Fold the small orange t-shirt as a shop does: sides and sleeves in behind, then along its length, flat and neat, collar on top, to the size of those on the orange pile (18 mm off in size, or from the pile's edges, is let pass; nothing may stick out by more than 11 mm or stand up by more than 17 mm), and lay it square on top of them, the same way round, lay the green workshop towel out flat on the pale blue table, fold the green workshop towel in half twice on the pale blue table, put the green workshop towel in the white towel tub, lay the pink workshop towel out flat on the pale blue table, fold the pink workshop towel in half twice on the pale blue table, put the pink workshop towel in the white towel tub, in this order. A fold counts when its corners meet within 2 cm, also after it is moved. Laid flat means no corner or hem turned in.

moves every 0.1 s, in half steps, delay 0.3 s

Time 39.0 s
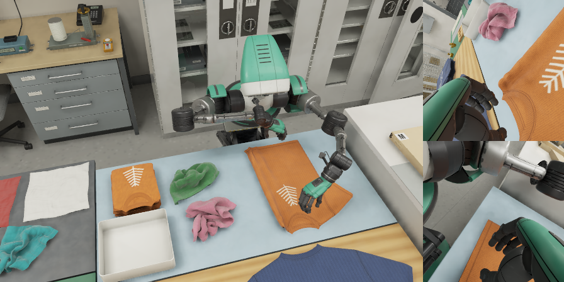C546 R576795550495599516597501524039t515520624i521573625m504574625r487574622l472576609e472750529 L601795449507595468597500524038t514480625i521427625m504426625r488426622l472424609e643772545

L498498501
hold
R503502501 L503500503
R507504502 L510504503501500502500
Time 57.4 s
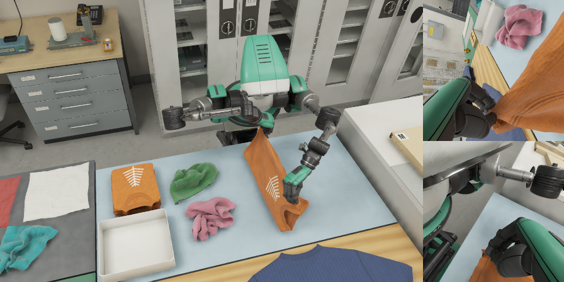C546 R560780546493596526597500524000t514555618i522555624m503558625r488553622l472555609e460755535 L579777445512586450597500524000t510451620i518442625m502442626r488449621l472447609e632763542

R525514506497502499500 L514504503
R527516505 L512504504
R527516505497500499500 L512506504
R527518505497500499500 L514506503503500501500
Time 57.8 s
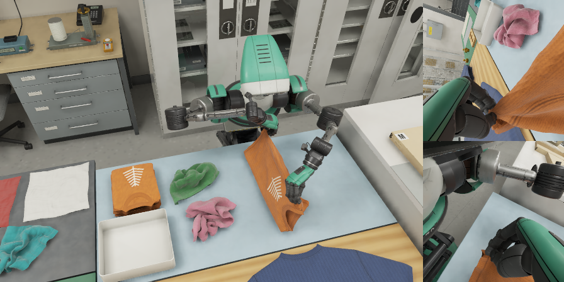C546 R565784547494597525597500524000t514555618i522555624m503558625r488553622l472555609e463753533 L581778445512586451597500524000t510451620i518442625m502442626r488449621l472447609e633764542

R528518507496500500500 L516506503
R530518506 L514504503
R531518503495500498500 L514506503502502499500
R530520502 L514506503
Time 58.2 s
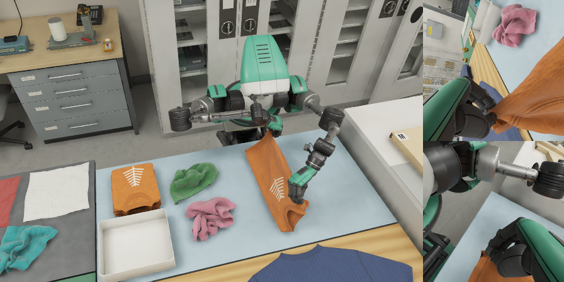C546 R571787548494597523597500524000t514555618i522555624m503558625r488553622l472555609e467752530 L584780446512587452597500524000t510451620i518442625m502442626r488449621l472447609e636765543

R529522502495500498500 L514508503503500501500
R526522501e517492494 L512508504
R520522503497500499500 L510508503503500501500
R515522501496500500500 L508506504
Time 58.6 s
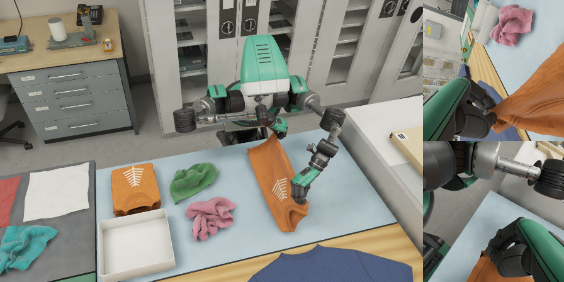C546 R577791548495598520597500524000t514555618i522555624m503558625r488553622l472555609e473752528 L587781446511588453597500524000t510451620i518442625m502442626r488449621l472447609e638766543

R507522502 L505508502502500499500
R502524499497502499500 L501508502502500499500
R495526498497502499500 L500508500504500500500
R489528498497500499500 L498506501
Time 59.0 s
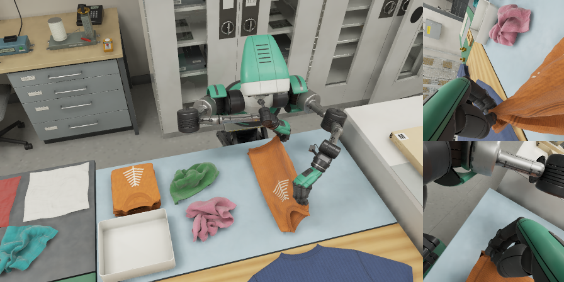C546 R580796548495598518597501524000t514555618i522555624m503558625r488553622l472555609e476751527 L588783447511588454597500523000t510451620i518442625m502442626r488449621l472447609e639767544

R482528498496500500500 L499506503
R480528497 L499506503
R480526497497500499500 L501506502502500499500
R479524495497500499500e477508508 L501506502
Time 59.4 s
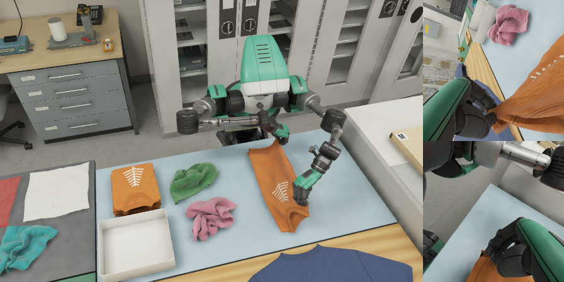C546 R578802548496599516597500524000t514555618i522555624m503558625r488553622l472555609e473753527 L588784447510589456597500523000t510451620i518442625m502442626r488449621l472447609e638768543

R478520493497500499500
R478518493497500499500 L499502503501500502500
R476518494497500499500 L501502502
R474518493 L501504502
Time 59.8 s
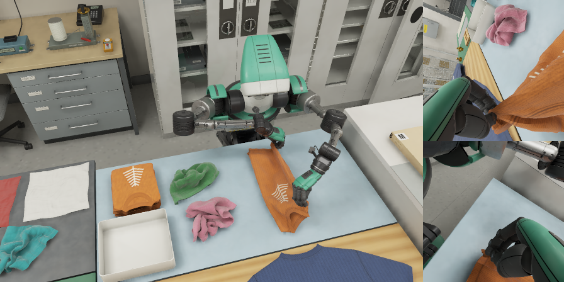C546 R574807546497599514597500523000t514555618i522555624m503558625r488553622l472555609e469755529 L588786448511590457597500523000t510451620i518442625m502442626r488449621l472447609e639768543

R475514490498500501500
R476512492 L499502503
R480508492498500501500 L499500503502500499500
R485506495
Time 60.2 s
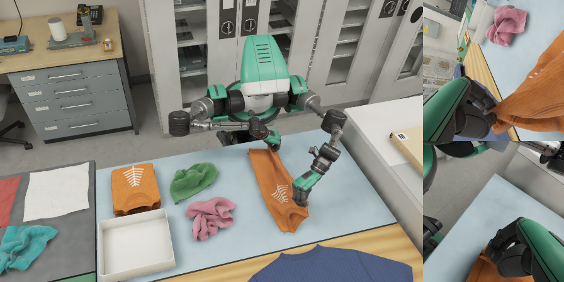C546 R569810545497599513597500523000t514555618i522555624m503558625r488553622l472555609e463758530 L588786448510590457597500523000t510451620i518442625m502442626r488449621l472447609e639769544

R492502496498500501500
hold
hold
hold
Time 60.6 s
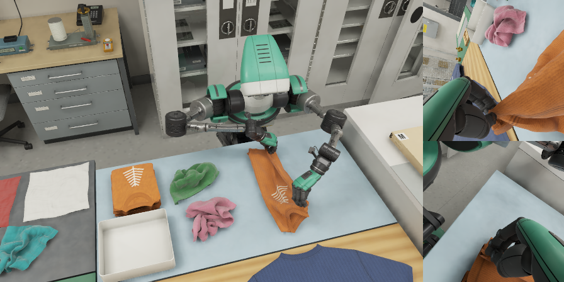C546 R566812543497599512597500523000t514555618i522555624m503558625r488553622l472555609e461760532 L588787448510590458597500523000t510451620i518442625m502442626r488449621l472447609e639769543

hold
Rt505517490i498486493m501490496
Rt504510495i498489496m501493498
Rt503507497i498491497
Rt503502499i499494498m501495498r500501500l500501500
Rt501491503i499499499m501499499r500504500l500504500
Rt501483505i499502500m501501500r500505500l500505500
Rt501482505r500504500
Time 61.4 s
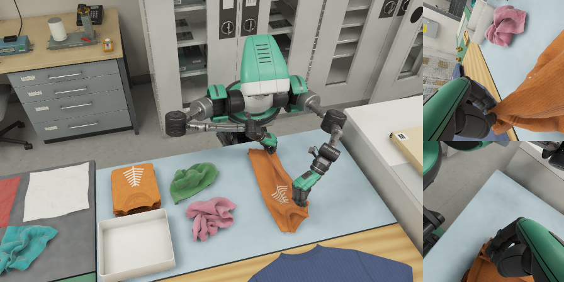C546 R566812543497599512597500523000t514553619i522556625m503557625r488554622l472556609e461760532 L588787448510590458597500523000t510451620i518442625m502442626r488449621l472447609e639768543

Rt502486504i500502501
Rt500493501i500503500m500503500r500503500l500503500
Rt500496500i500504500m500504500r500504500l500504500
R500498500
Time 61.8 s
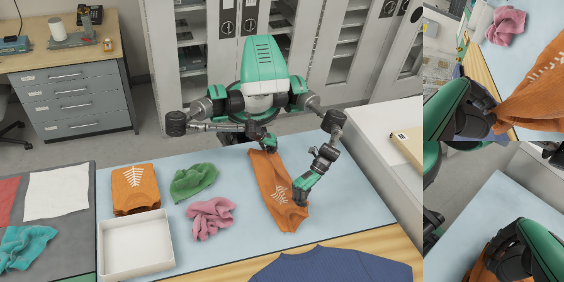C546 R566812543497599512597500523008t515536624i521558625m504558625r488559622l472560609e461760532 L588787448510590458597500523000t510451620i518442625m502442626r488449621l472447609e639768543

hold
Rt500497500i500503500m500503500r500503500l501503500
R501498502t500496500i500504500m500503500r500504500l501504500
R501496502t500497500m500503500r500503500l500503500
R500494500t500495500i500505500m500505500r500505500l500505500
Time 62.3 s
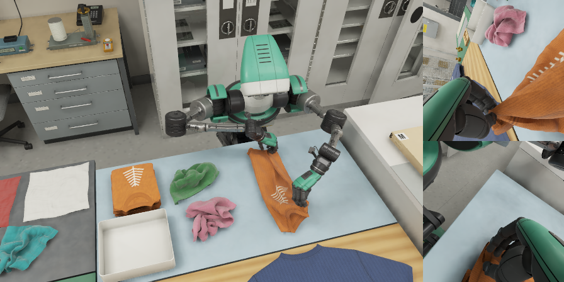C546 R566811543497599512597500523015t515532624i521562625m504562625r488563622l472564609e461760532 L588787448510590458597500523000t510451620i518442625m502442626r488449621l472447609e639768543

R500492500t500497500i500503500m500503500r500503500l500503500
R498486501t500494500i500506500m500506500r500506500l500506500
R501478502t500497500i500503500m500503500r500502500l500503500
R505472502t500494500i500505500m500505500r500505500l500505500e503484503
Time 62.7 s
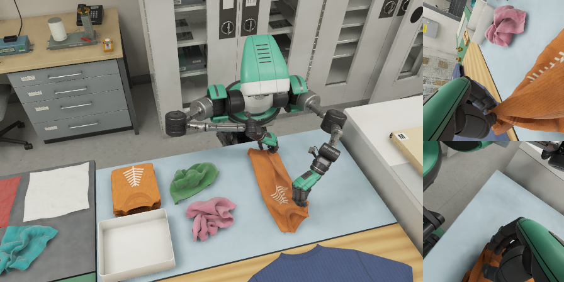C546 R566811543497599512597500523026t515526624i521567625m504567625r488568622l473570609e461760532 L588787448510590458597500523000t510451620i518442625m502442626r488449621l472447609e639768543

R514472503t500497500i500502500m500502500r500502500l500502500e510480498
R529474504t500496500i500504500m500504500r500504500l500504500e526476490
R541474506
R543480507
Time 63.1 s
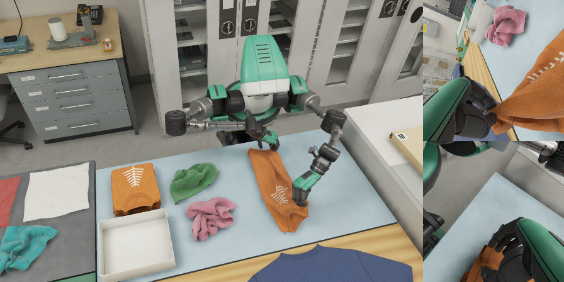C546 R566806544497599512597500523037t515521624i521573625m504572625r488573622l472575610e462757532 L588787448510590458597500523000t510451620i518442625m502442626r488449621l472447609e639769543

R536486506r500501500
R522492502499500498500
hold
hold
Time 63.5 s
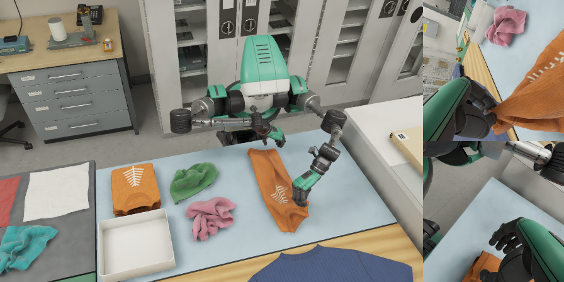C546 R574802545496599512597501523042t515519624i521576625m504575625r487576622l472578610e470753529 L588787448510590458597500523000t510451620i518442625m502442626r488449621l472447609e639769543

hold
hold
Rt500499501i500502501
Rt500492502i499509502m500491497r500494498l500499500
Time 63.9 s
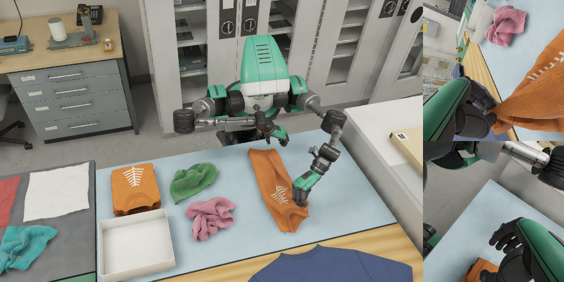C546 R576801545497599511597500523042t515518624i521576625m504576625r487576622l472578610e470753529 L588787448510590458597500523000t510451620i518442625m502442626r488449621l472447609e639769543

Rt500482501i497519501m501477480r501478487l503484496
Rt500476499i495522499m502471461r502467467l506466482
Rt500478497i495519496m502480457r502473454l506464460
Rm501492476r501490464l503481458
Rm500499490r501498481l501496475
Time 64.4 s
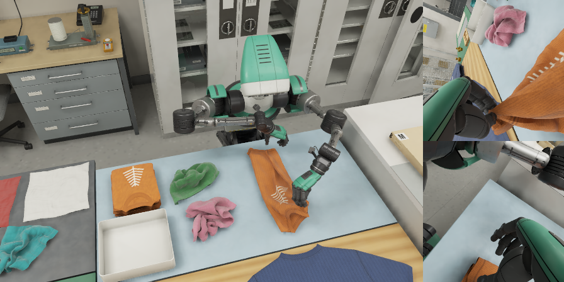C546 R576802545497599511597500523058t515500626i518595627m505551602r488551605l476558603e470753529 L588787448510590458597500523000t510451620i518442625m502442626r488449621l472447609e639769543

Rm500500496
Rr500500498l501500498
Rr500500498l500500498
R502498499t500501501i500499501l500500498
